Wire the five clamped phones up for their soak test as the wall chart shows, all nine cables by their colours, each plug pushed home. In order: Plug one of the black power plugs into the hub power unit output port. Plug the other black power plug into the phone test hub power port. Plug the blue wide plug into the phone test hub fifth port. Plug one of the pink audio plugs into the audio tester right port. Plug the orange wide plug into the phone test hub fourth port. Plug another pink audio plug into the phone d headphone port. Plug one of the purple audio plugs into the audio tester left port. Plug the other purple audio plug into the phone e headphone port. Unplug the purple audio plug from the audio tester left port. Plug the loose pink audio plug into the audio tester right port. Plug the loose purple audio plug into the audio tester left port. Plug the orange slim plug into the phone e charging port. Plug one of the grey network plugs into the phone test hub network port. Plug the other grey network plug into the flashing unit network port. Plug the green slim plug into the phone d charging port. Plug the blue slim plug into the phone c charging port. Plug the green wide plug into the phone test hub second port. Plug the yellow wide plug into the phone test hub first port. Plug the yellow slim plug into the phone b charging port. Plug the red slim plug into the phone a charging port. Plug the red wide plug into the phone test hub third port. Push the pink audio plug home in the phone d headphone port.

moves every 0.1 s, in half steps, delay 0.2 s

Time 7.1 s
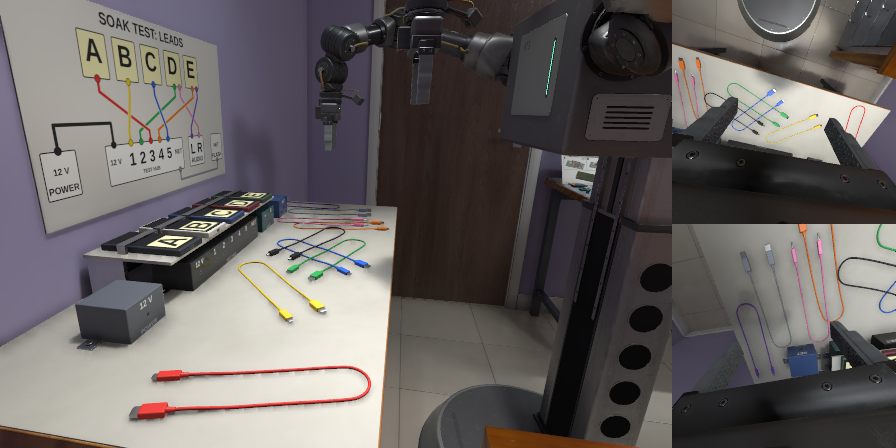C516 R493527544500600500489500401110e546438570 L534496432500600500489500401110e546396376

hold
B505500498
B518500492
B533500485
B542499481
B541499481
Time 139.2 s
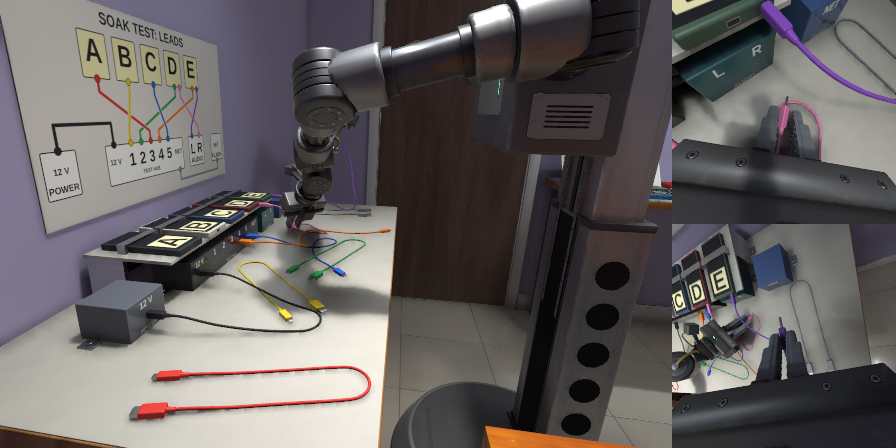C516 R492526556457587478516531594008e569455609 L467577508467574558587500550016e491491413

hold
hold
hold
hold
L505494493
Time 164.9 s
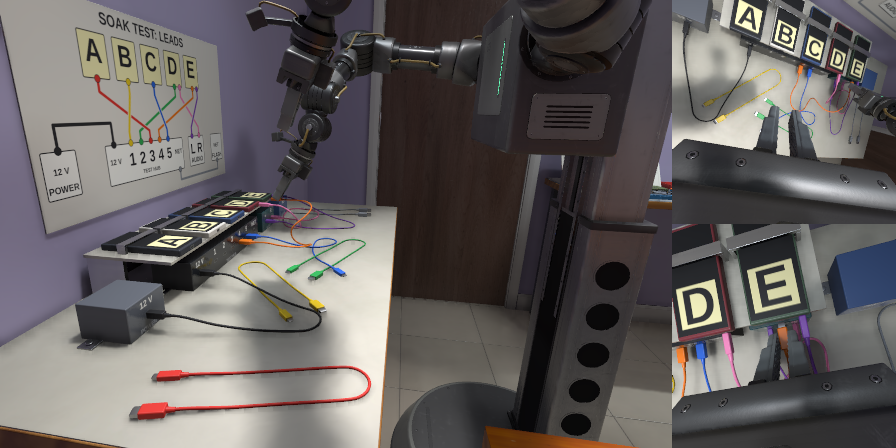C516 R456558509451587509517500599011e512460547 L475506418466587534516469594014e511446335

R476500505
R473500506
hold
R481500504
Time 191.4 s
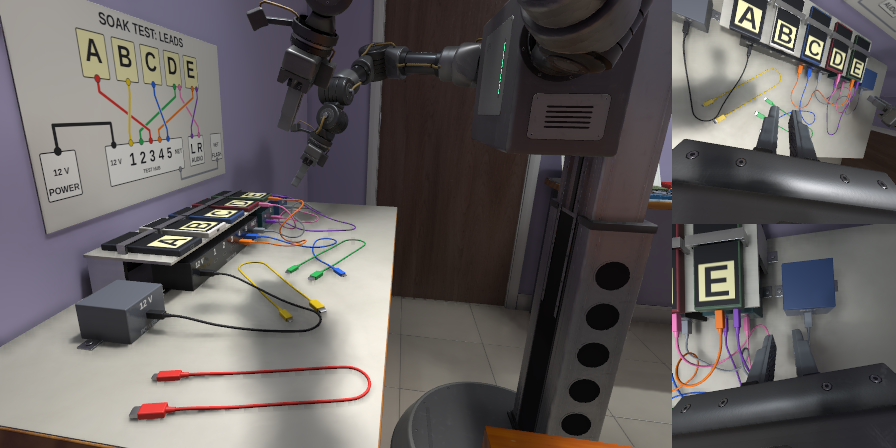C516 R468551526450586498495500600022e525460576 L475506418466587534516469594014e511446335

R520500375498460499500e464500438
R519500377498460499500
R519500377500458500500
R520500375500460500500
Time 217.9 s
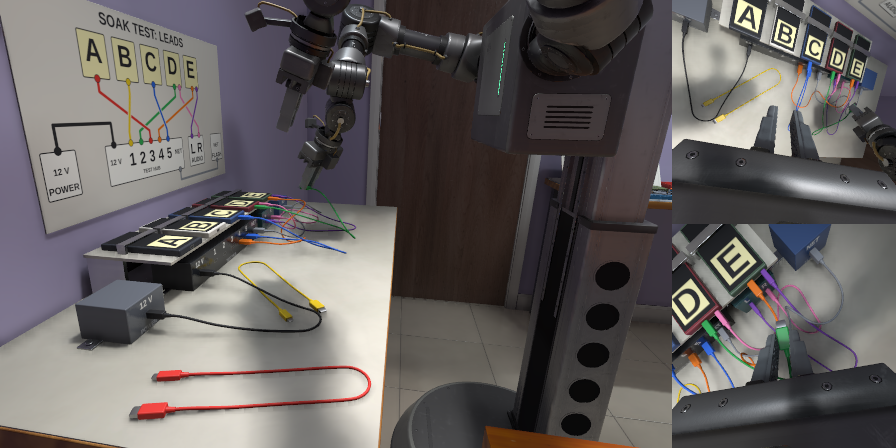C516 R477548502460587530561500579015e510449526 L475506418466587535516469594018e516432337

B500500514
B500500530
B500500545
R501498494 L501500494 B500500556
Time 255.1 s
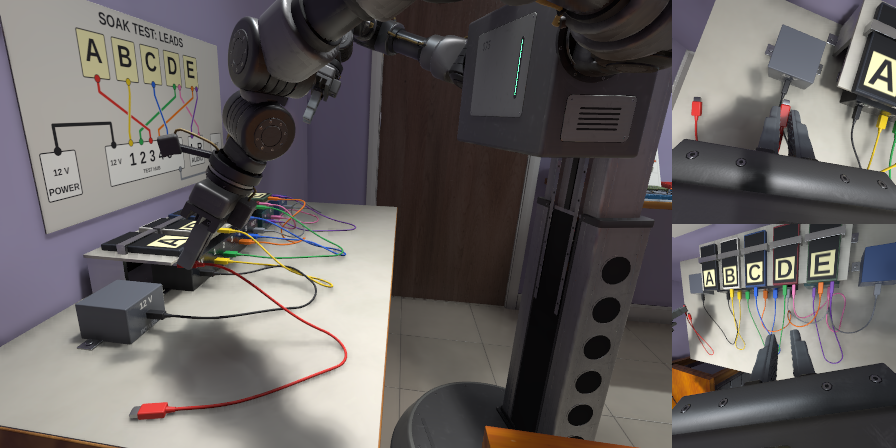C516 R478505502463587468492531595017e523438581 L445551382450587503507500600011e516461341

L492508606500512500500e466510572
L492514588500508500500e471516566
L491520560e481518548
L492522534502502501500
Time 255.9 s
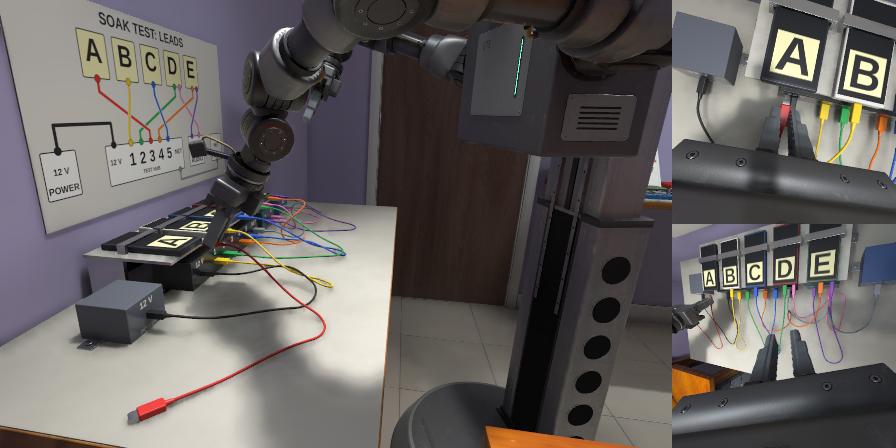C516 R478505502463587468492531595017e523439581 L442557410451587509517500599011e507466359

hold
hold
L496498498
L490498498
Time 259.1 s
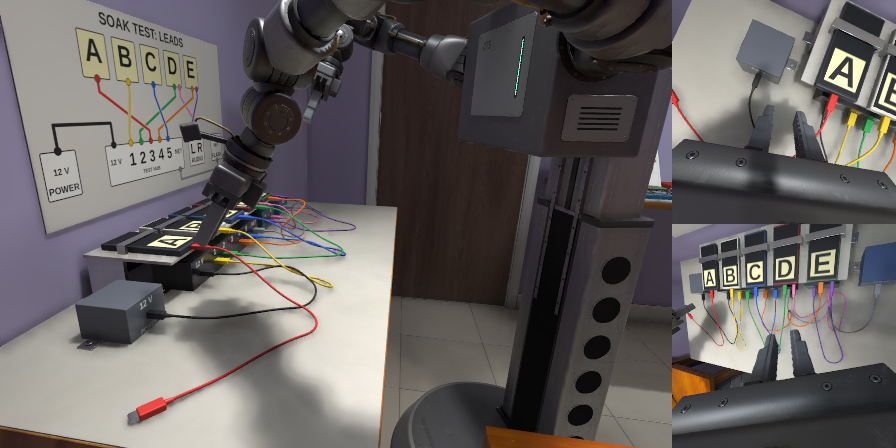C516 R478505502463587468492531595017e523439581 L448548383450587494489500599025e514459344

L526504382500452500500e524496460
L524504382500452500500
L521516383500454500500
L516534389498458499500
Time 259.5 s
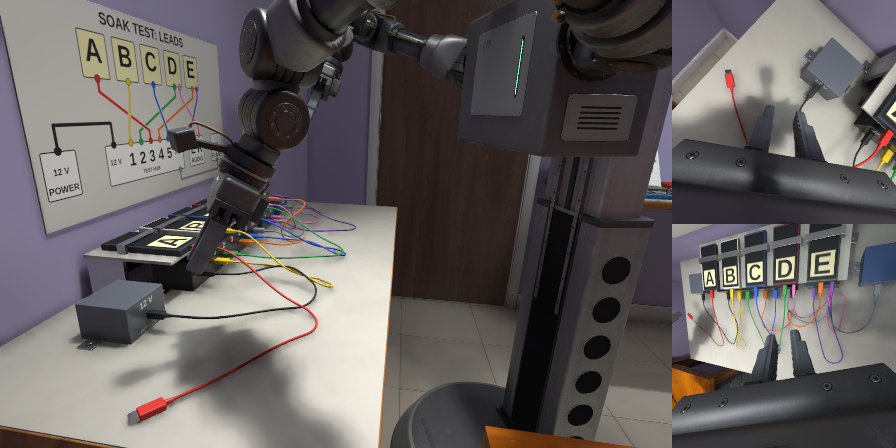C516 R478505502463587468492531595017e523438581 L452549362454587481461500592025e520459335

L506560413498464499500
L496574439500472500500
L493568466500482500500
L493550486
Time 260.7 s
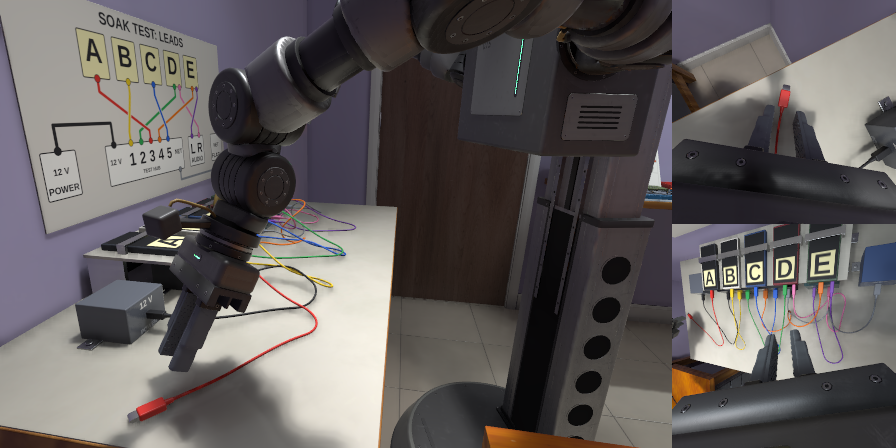C516 R478506502463587468492531595017e523438581 L453566342462587468435500576025e520472333

L491520491
L484534486
L482542486e492524514
L484538486
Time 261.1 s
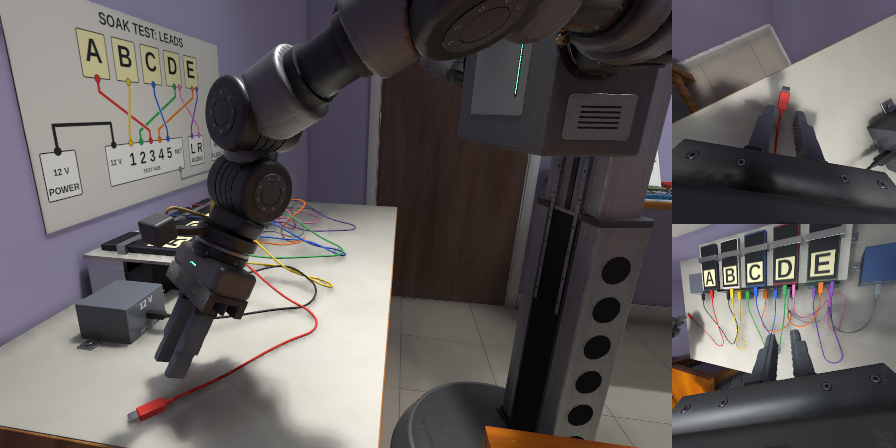C516 R478505502463587468492531595017e523438581 L450571340462587468435500576025e520474334

L488530488
L491520491
L493516495
L495510496
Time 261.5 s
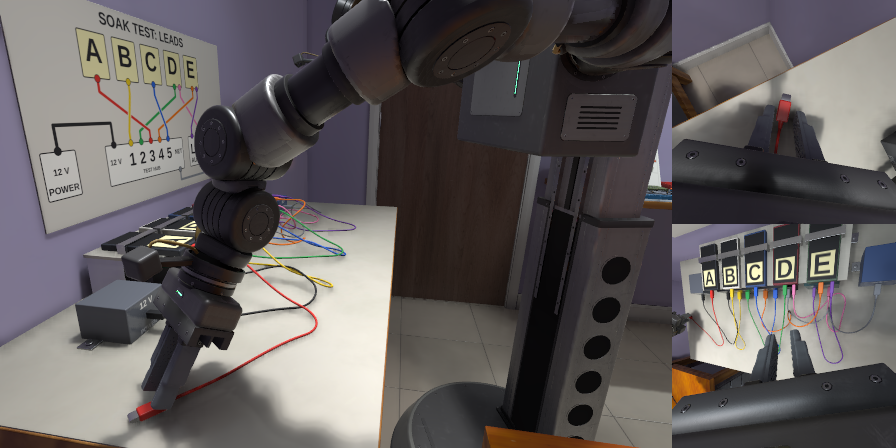C516 R478505502463587468492531595017e523438581 L448576338462587468435500576025e518479337

hold
hold
hold
L500500500500502500475
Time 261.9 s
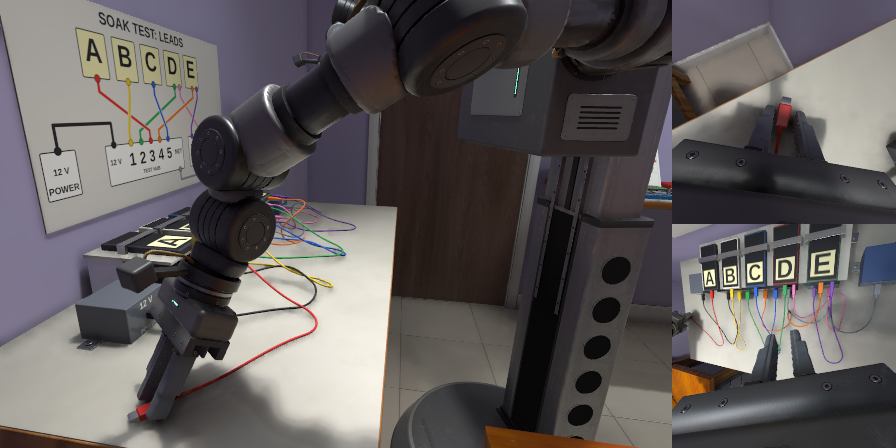C516 R478505502463587468492531595017e523438581 L447577337462587468435500576025e518480337

L500500500
hold
hold
hold
hold
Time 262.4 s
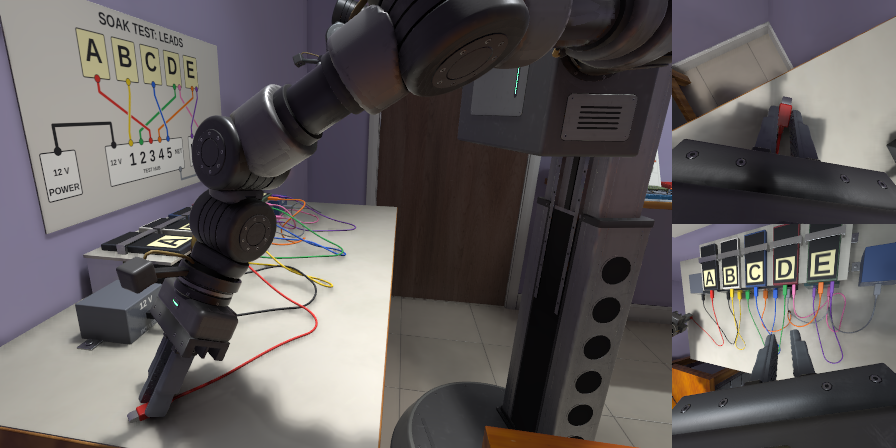C516 R478505502463587468492531595017e523438581 L447578337462587468436500577015e518480337

L500492500
L500482500
L501462503
L505440509498502499500
L507418518500506500500
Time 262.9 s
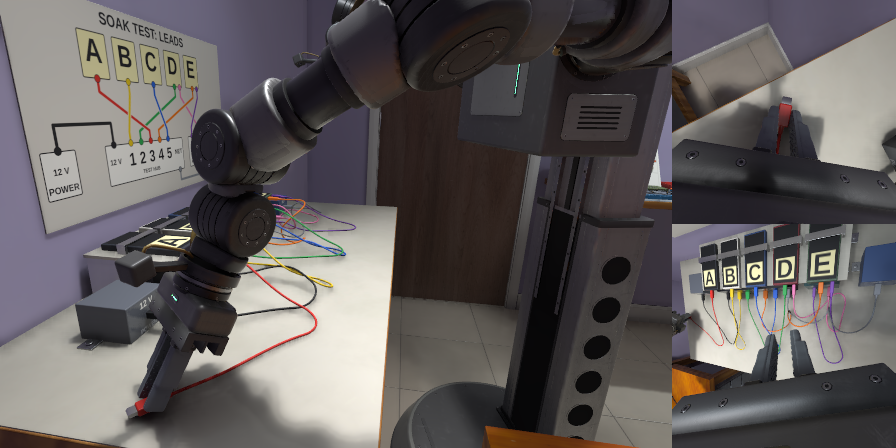C516 R478506502463587468492531595017e523438581 L447574337462587468436500577015e518477336

L510400531500510500500
L519406550500514500500e509432489
L530426577500518500500e501440503
R500500500 L540456598500520500500
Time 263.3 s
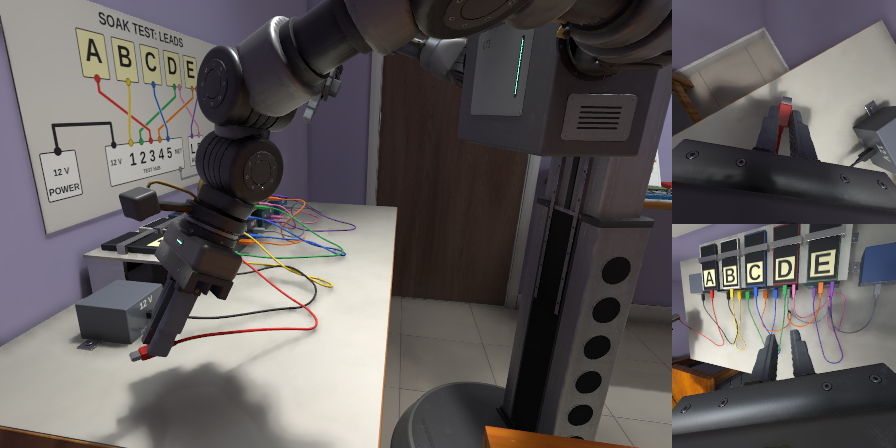C516 R478505502463587468492531595017e523438581 L449556343459586470441500581015e521465333

L543480611501522498500
L544494613499522497500
L543502615501524498500
L545502616500526500500
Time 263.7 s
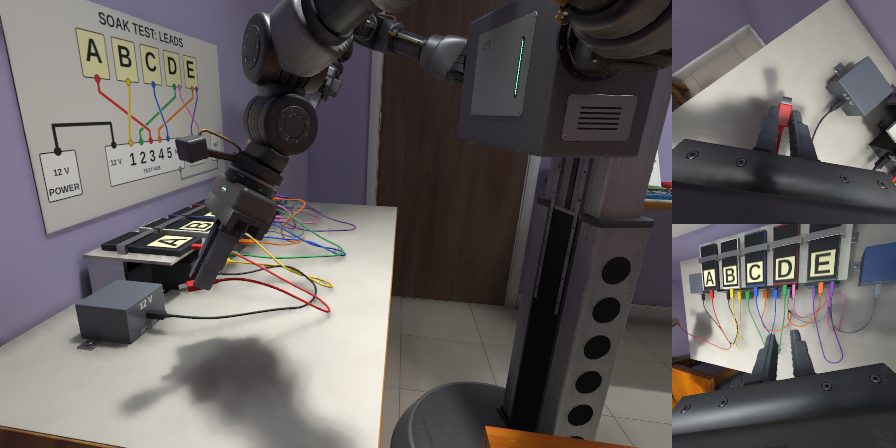C516 R478505502463587468492531595017e523439581 L458550364455586476453500588015e518460337

L545502616500526500500e469496556
L540500618500526500500e466494566
L531500619501526498500e467496571
L516500621501526498500e467500579
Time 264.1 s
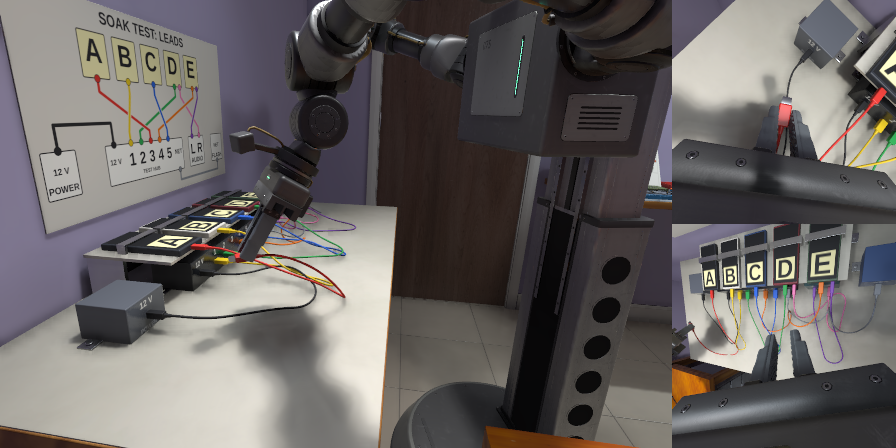C516 R478505502463587468492531595017e523438581 L466550387452586484470500595015e512459348

L500498623500526500500e469502585
L485498622500526500500e474504583
L474496622500526500500e478504584
L468498621502526501500e482502586
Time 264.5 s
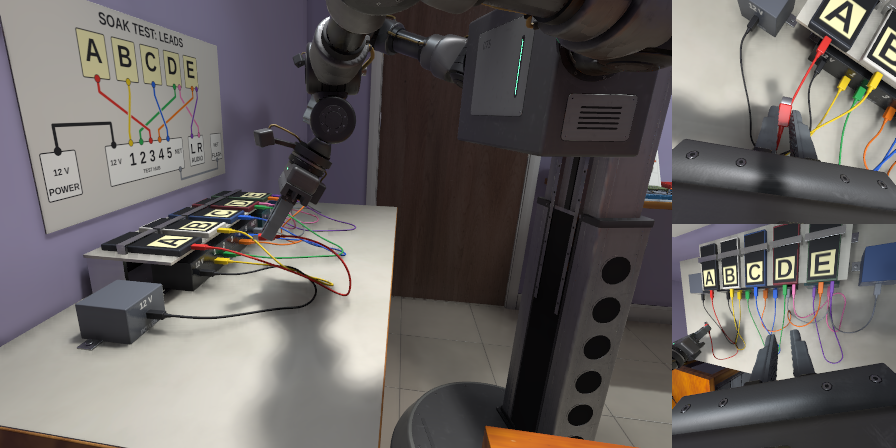C516 R478505502463587468492531595017e523439581 L466550415450587494490501599015e506459364

L467498619502524501500e485510583
L465508614502522501500e489518580
L461526607500520500500
L458554584500518500500
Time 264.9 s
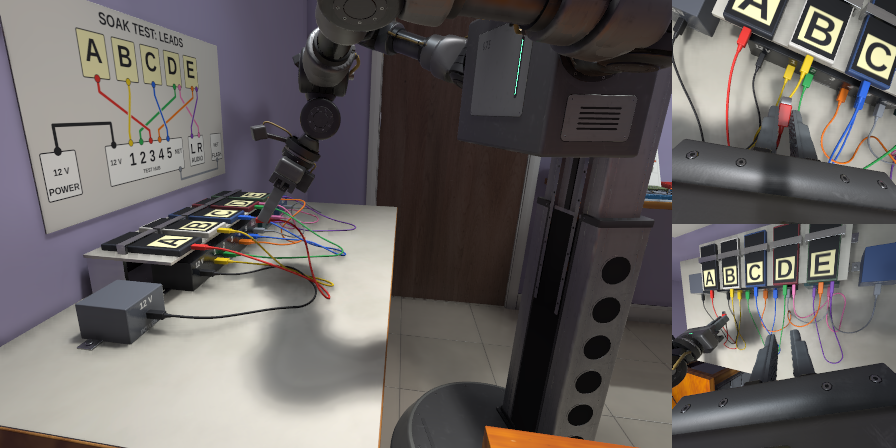C516 R478505502463587468492531595017e523438581 L460551438450587502506500600015e503461381

L459578558502516501500
L466582528502514501500
L474570510
L480550500499504502500
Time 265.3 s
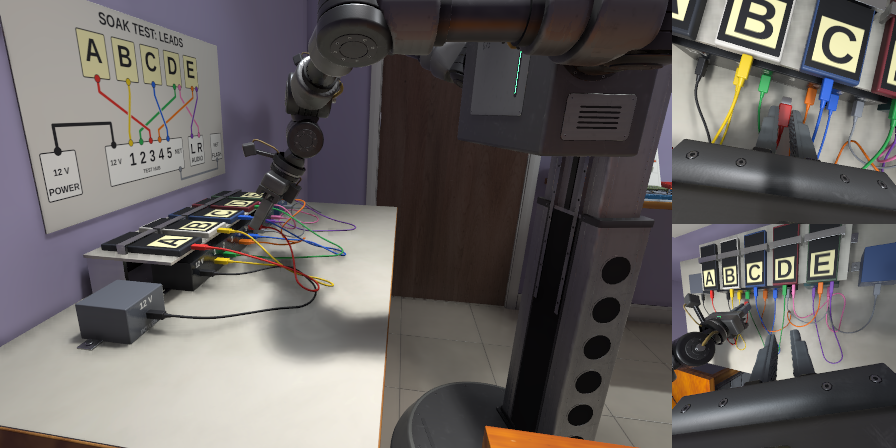C516 R478506502463587468492531595017e523438581 L453564449451587507515500599015e503472392

L487536499
L494524499
hold
L499504497
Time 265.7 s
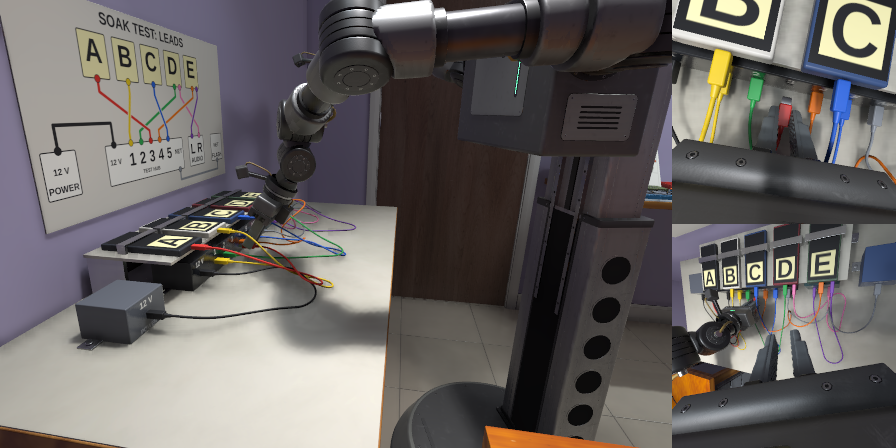C516 R478506502463587468492531595017e523438581 L450572450451587508517501599015e503479395

hold
hold
hold
L495500502502500501500
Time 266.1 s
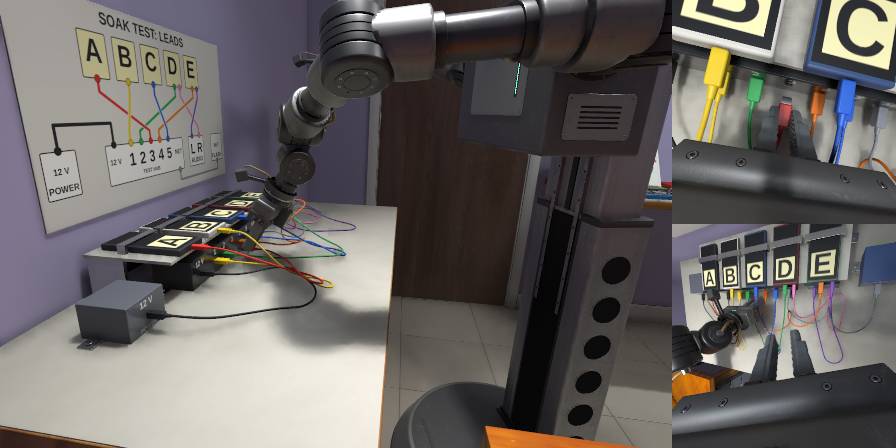C516 R478506502463587468492531595017e523438581 L450572449451587508517501599015e503479394

L490500502503500499500
L488500501
L488498501
L486498502
L486498502
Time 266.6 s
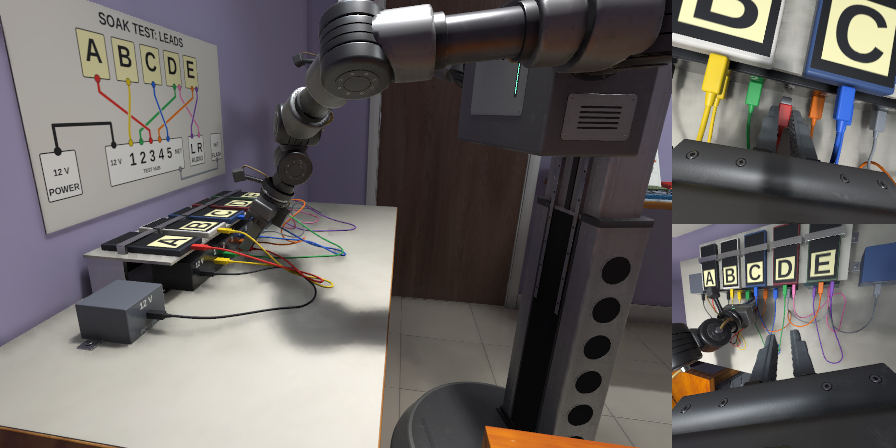C516 R478506502463587468492531595017e523438581 L448572450451587509517499599015e503480395

L486500502
L486500502
L484500502
L481500503
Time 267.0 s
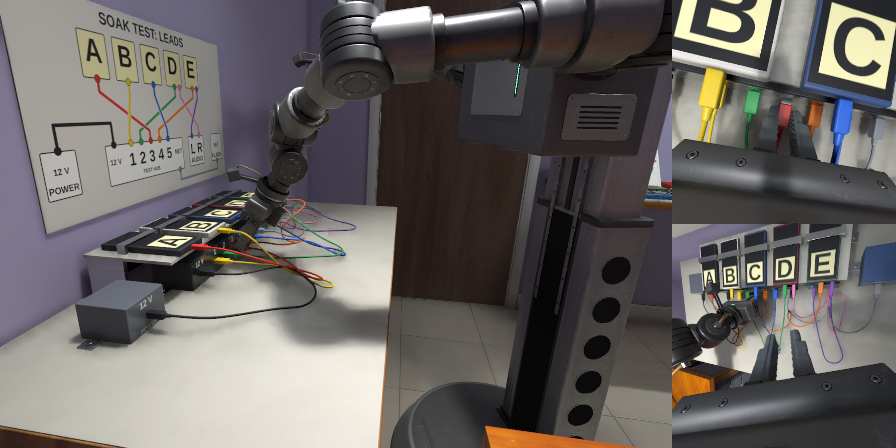C516 R478505502463587468492531595017e523438581 L445572450451587509517499599015e503480397

L479500504
L479500504
hold
hold
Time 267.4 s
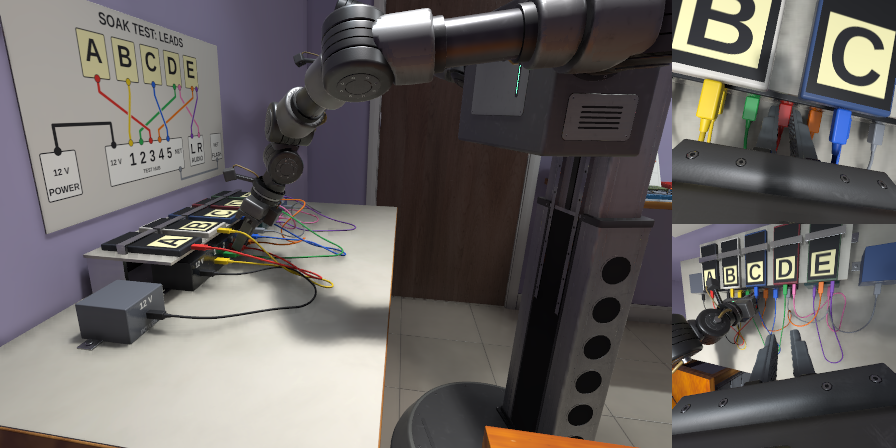C516 R479505502463587468492531595017e523438581 L444572450452587509517500598015e504481398

hold
L490500502
L497500501502500505510
L500500500502500505506
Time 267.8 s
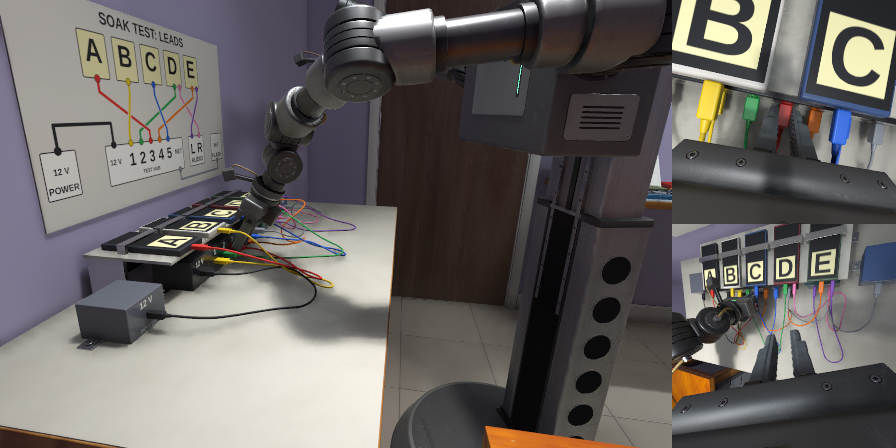C516 R479505502463587468492531595017e523438581 L444572450453588509517500598015e504480398

L500498500501500503500
hold
L502496501
L509486500
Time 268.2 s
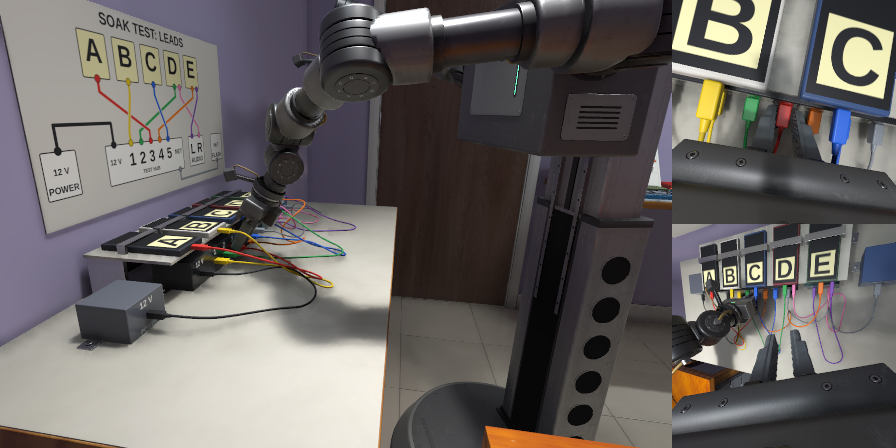C516 R478506502463587468492531595017e523438581 L444572450451587509517500598021e503480397

L517470497
L524444495500498500500e494454478
L529422493503496499500e494436473
L530404482506496496500e496424459
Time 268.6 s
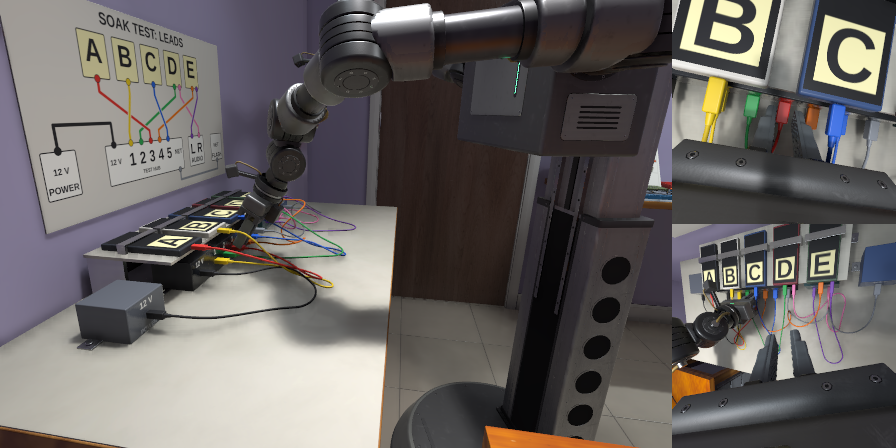C516 R478506502463587468492531595017e523439581 L446568450451587509517499598021e503476394

L529398469507494494540
L536408444509492495540
L544420425510492493540
L551432413512492492540
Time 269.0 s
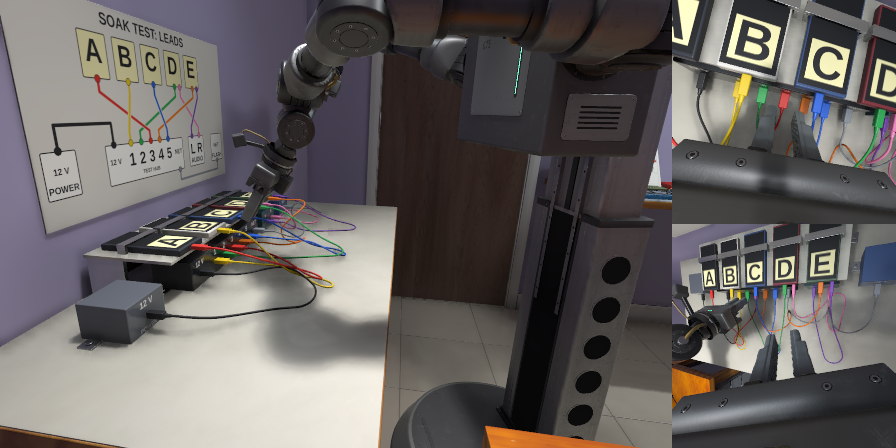C516 R478506502463587468492531595017e523439581 L452549446452587511514495599029e503461383

L552436412512490492529
L555438411512490492500
L555438411512490492500e546454391
L555438411511490494500
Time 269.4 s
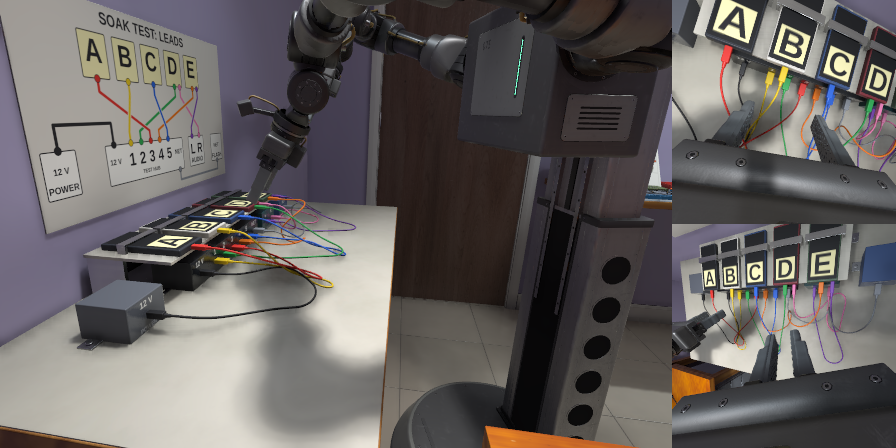C516 R478505502463587468492531595017e523439581 L463534427455588516507486599080e508452361

R500500500500500500540 L555438411511490494500
R501500498500500500540 L555438411513490495500
R501500498500500500540 L556438409514490493500
R500500500500500500540 L556438409511492494500
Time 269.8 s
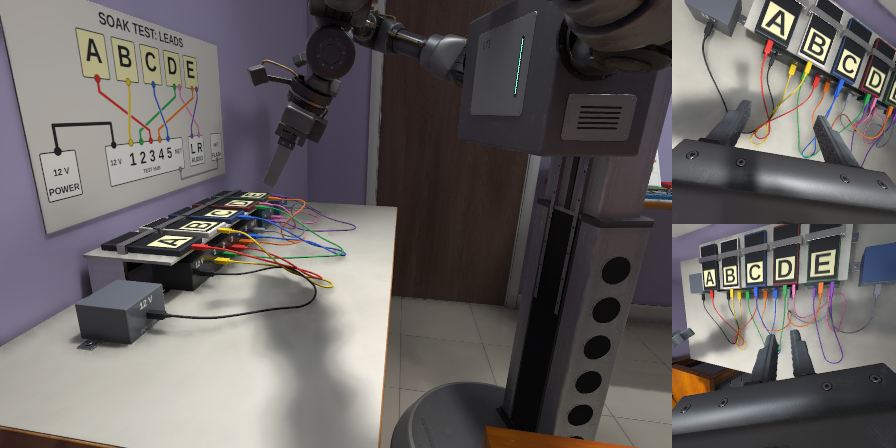C516 R478506502463587468492531595028e523439581 L473523412457588519500479598080e520444339

R502500501500500500530 L555438411509494495500
L549444419508494497500e589482421
L542452431506494496500
L528470458
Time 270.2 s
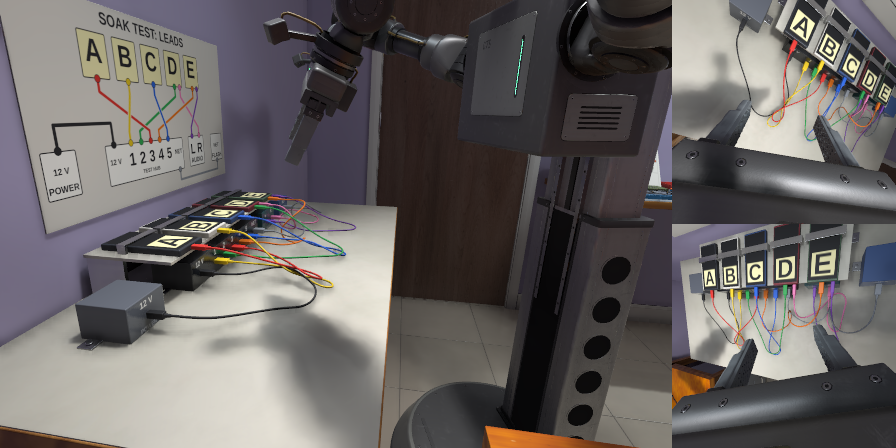C516 R478506502463587468492531595080e523439581 L483511394458587524495471596080e538441320

hold
R497500501
hold
hold
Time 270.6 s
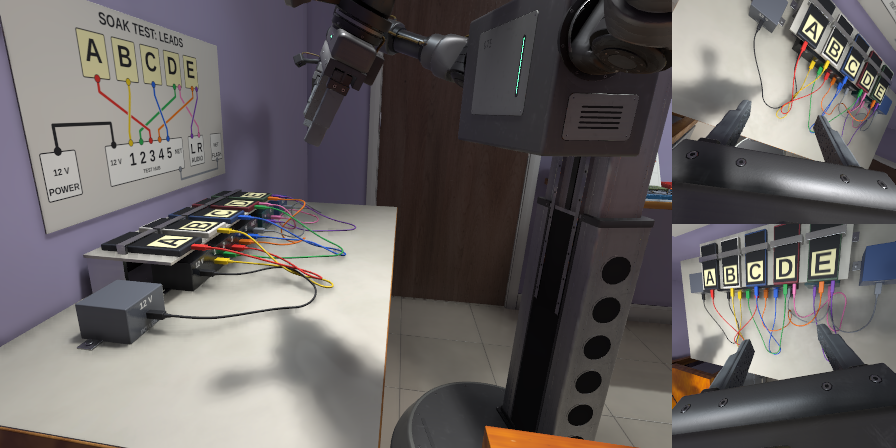C516 R478506502463587468492531595080e523439581 L488506387458587525492469595080e544440316

R489526491504504502460
R474554480509508504460 L501500498
R460578471515512506460
R454588471520516509500
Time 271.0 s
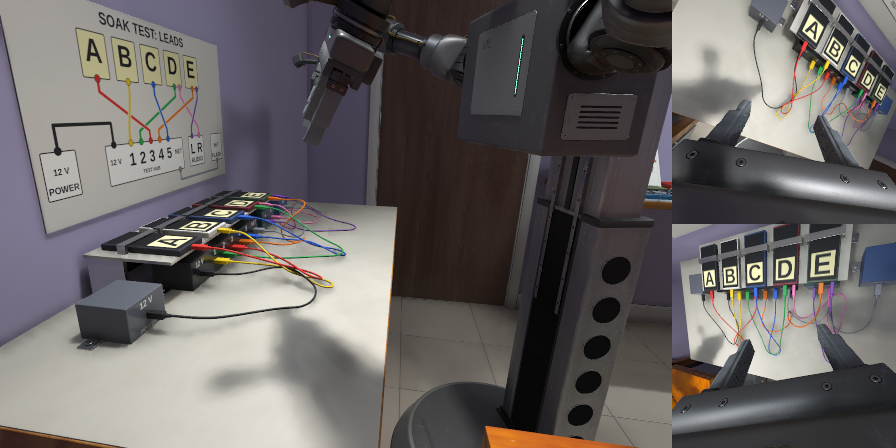C516 R477509501462588470494530595080e519440578 L488505387459588525492470595080e544440316

R452594470525520509460
R454592471525520509465e427526383
R455590473525520509500e436532378
R456588476523520508500e445544382
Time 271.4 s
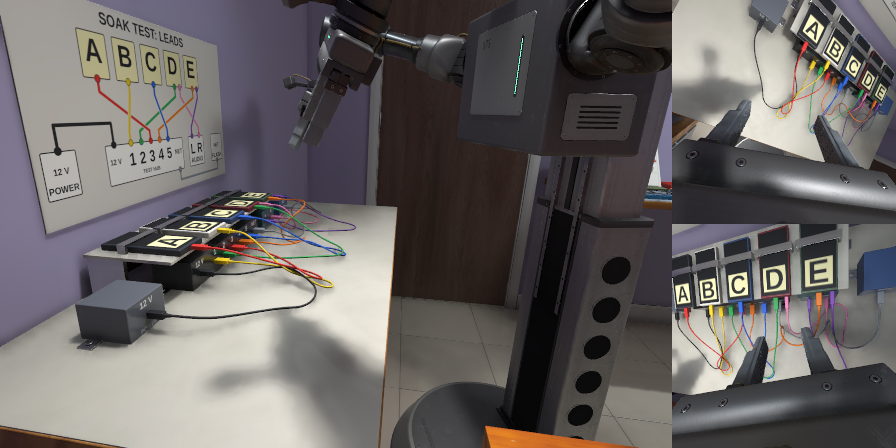C516 R466528494455589490505514599024e504445558 L488506387459588525492470595080e544440316

R462576483517516505500e461544406
R469562491511510505500
R478542499507506503500
R486528502505504502500
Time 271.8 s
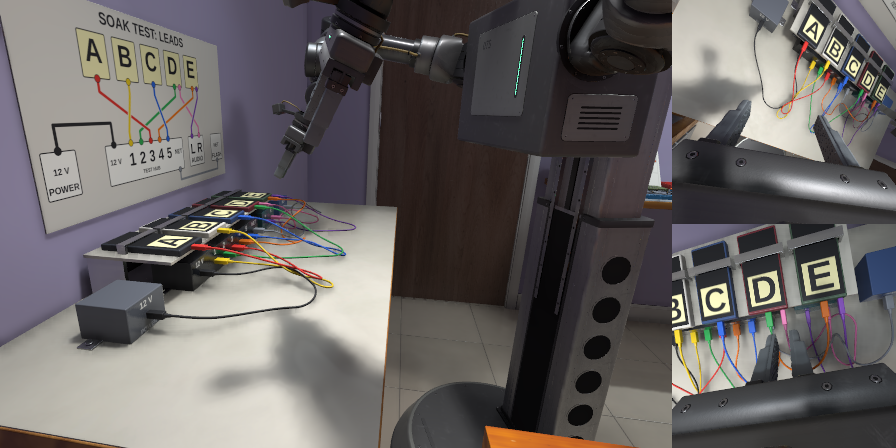C516 R459543490452587505515503599015e496453539 L488506386459588525492469595080e544440316

R492514503
hold
hold
hold
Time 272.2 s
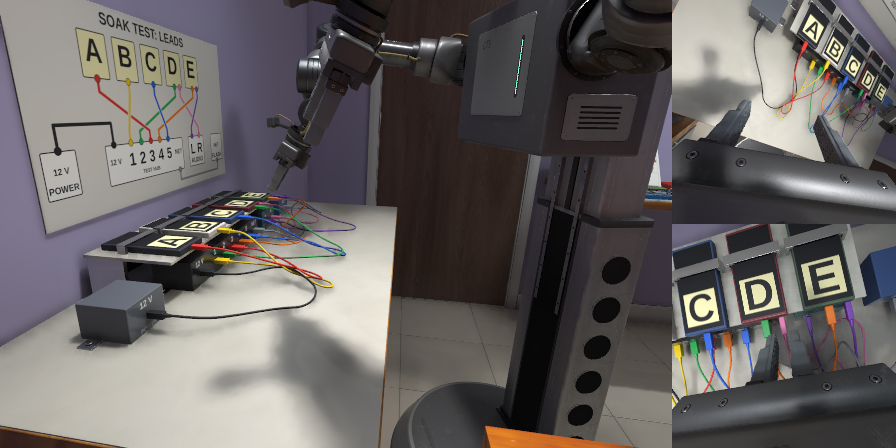C516 R457548491451587509517500599015e495456536 L488506387459588525492469595080e544440316

hold
R494510499
R488520501
R484530502
R481532503
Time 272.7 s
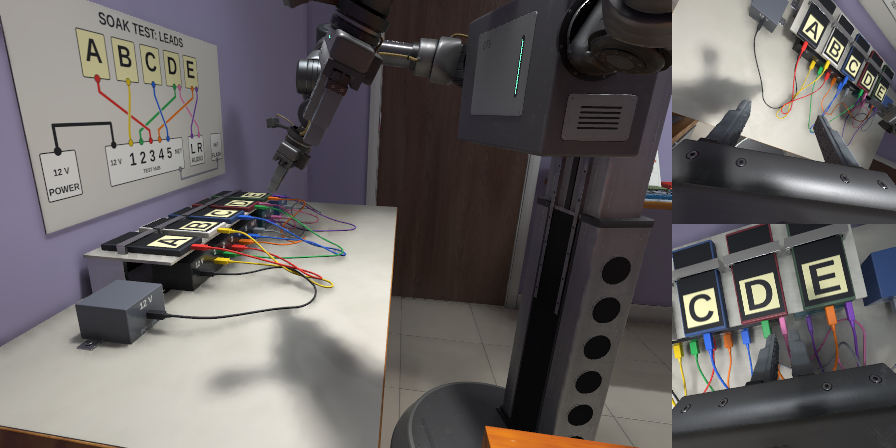C516 R456549491451586509517500599015e494458536 L488506387459588525492469595080e544440316

R484530502
R487522501
R490516502
R493514501
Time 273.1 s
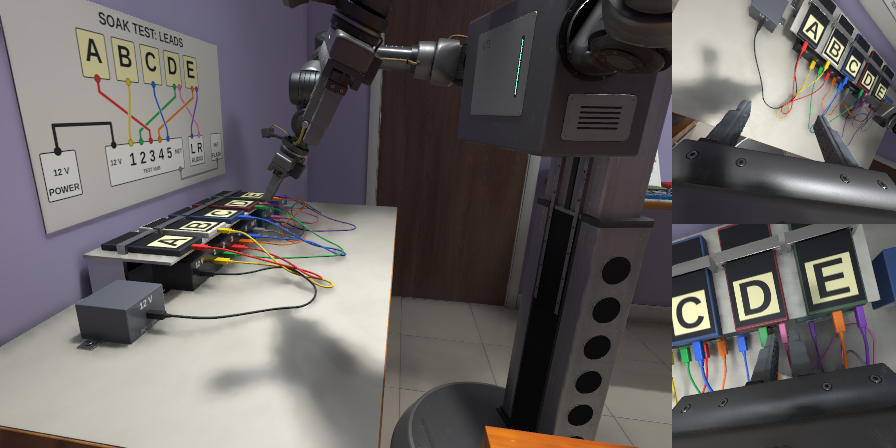C516 R452555491451587509517500599015e494462536 L488506387459588525492469595080e544440316

hold
hold
R499500502
R499500502500500500485
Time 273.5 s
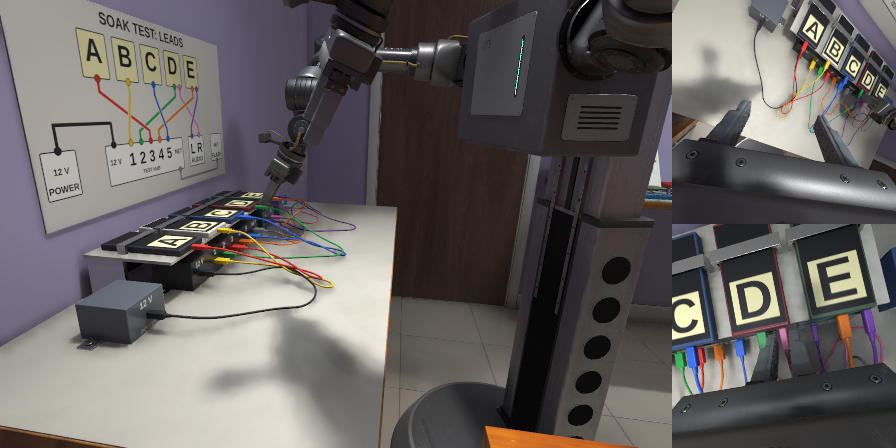C516 R451557491451586509517500599015e494464536 L488506387459588525492469595080e544440316

hold
hold
hold
hold
hold
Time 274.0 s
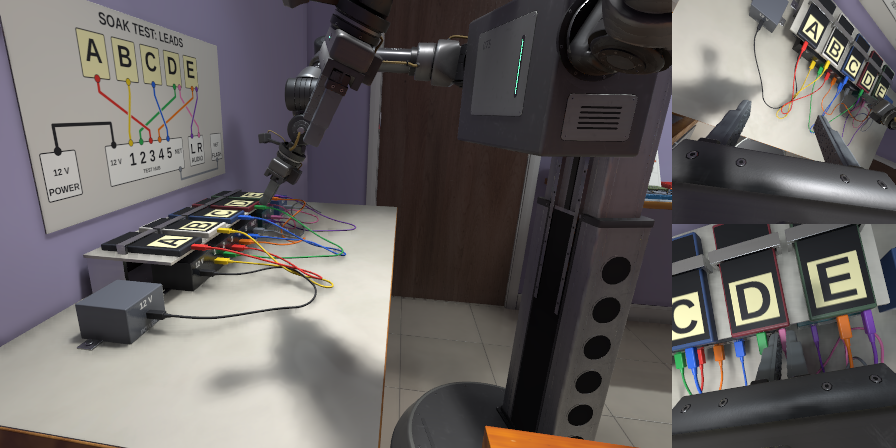C516 R451557491451587509517500599008e494464536 L488506387459588525492469595080e544440316

hold
hold
R496498500
R491498500
R486500502
R481500503
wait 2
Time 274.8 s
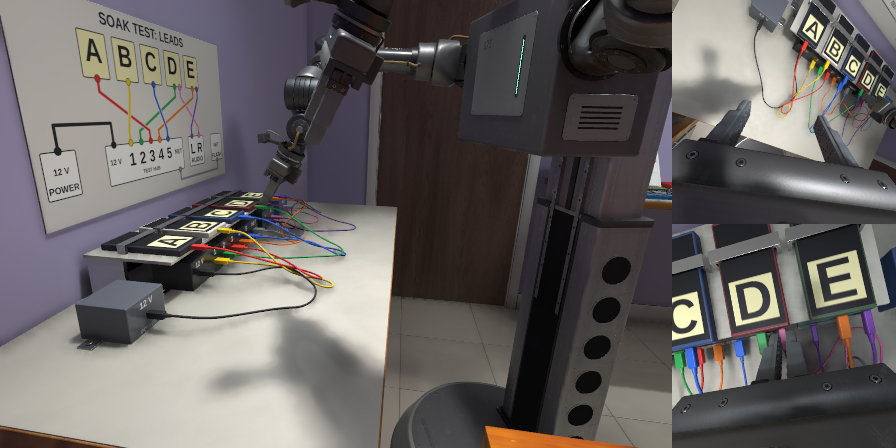C516 R451557491452587508517500599008e494464536 L488505387458588525492469595080e544440316

hold
R490500502
R497500501498500504510
R498500499498500504506
hold
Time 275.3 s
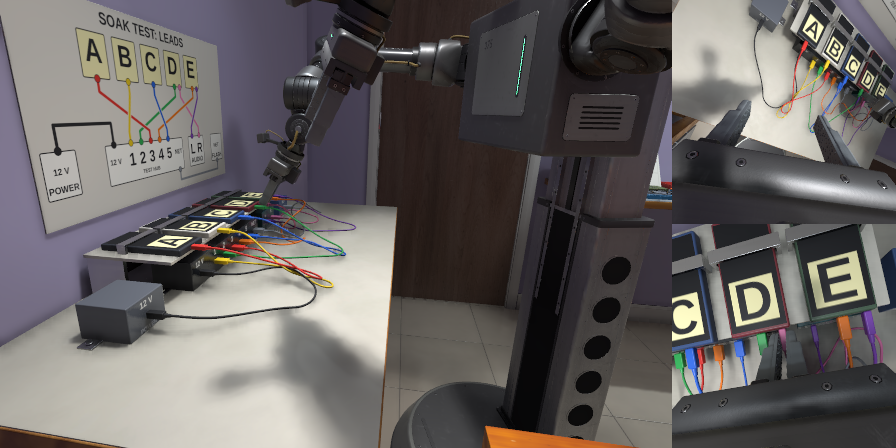C516 R451557491452587508517500599008e494464536 L488506387459588525492469595080e544440316

hold
R504496500
R509488500
R512476499
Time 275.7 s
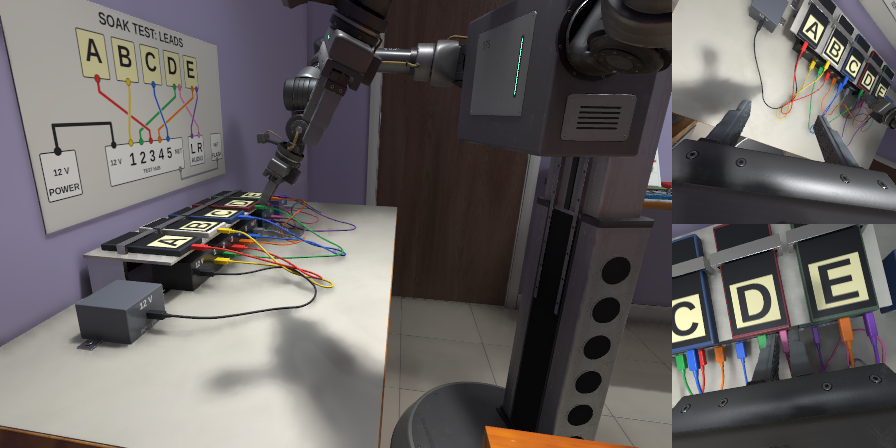C516 R451557491451587508517501599014e494464537 L488506387459588525492469595080e544440316

R519456497
R524438495498498499500e508450508
R526420496493494497500e516436529
R524406500486490496540
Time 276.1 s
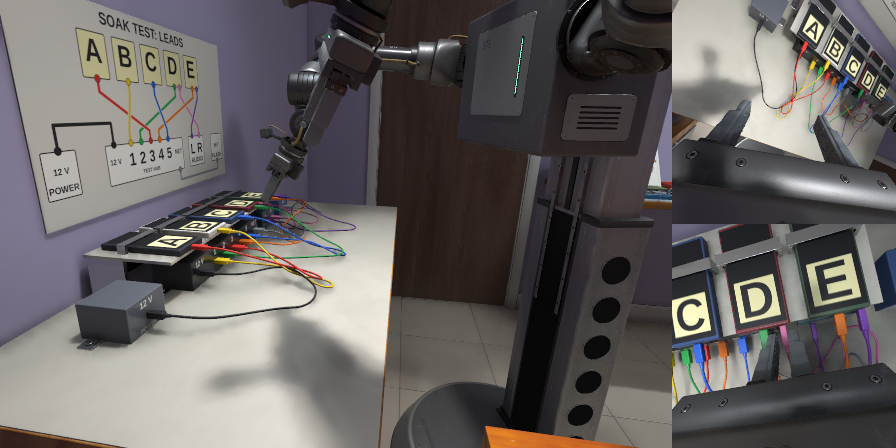C516 R453551491450587508517501599014e495458538 L488506387459588525492469595080e544440316

R531402509483486495540
R541404520479482493540
R551410529477480492540
R556414531477480492540
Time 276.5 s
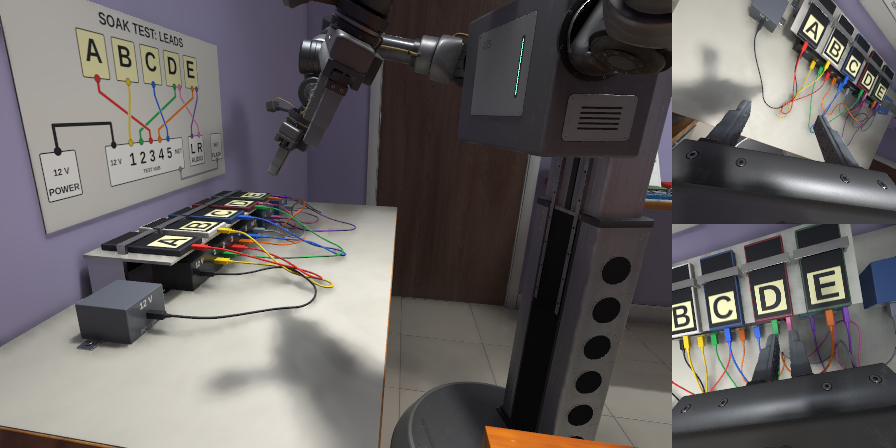C516 R460531492453588493508511599033e501446552 L488506387459588525492469595080e544440316

R560418533479482493532
R560420533480484491500e575476597
R554428531484486493500e571478577
R547438527489490495500
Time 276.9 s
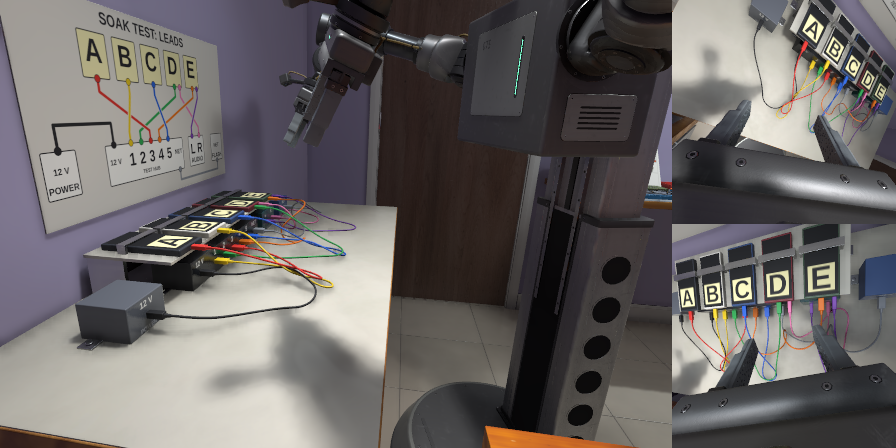C516 R470516498458588477497524597080e515441573 L488506387459588525492469595080e544440316

R529462517495494496500
hold
hold
hold
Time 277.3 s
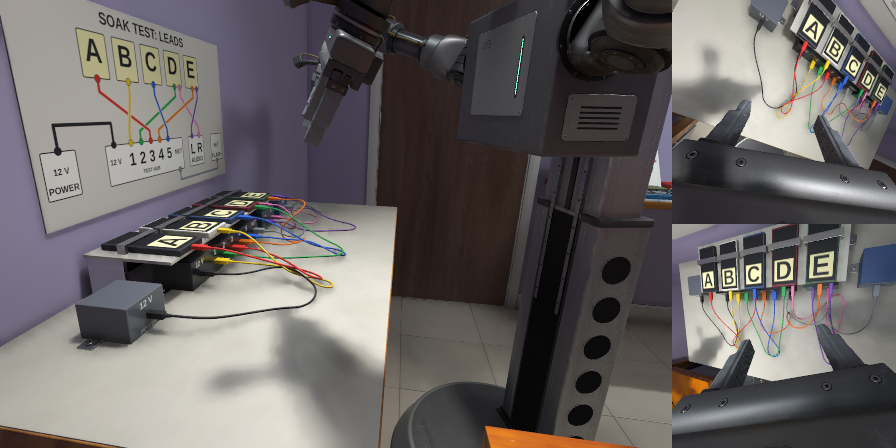C516 R478505502463587469492531595080e523438581 L488506387459588525492469595080e544440316

hold
hold
hold
hold
